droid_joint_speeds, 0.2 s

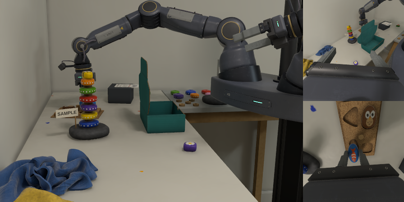R joints 45 63 31 49 133 -71 21, 543 -514 66, -6 4 -100, -58 -82 0, 33. L joints 17 -10 -4 149 74 50 22, 314 114 333, 52 -77 -37, -85 -44 -28, 110. Torso joints 549. Base. Camera 1097 877 407, -52 -83 -22, -85 53 1

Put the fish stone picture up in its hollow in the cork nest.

[0.00, 0.03, 0.00, -0.03, 0.00, 0.01, -0.01, 1.00, 0.00, 0.00, 0.00, 0.00, 0.00, 0.00, 0.00, 0.00, 0.000, 0.000, 0.000, 0.00]
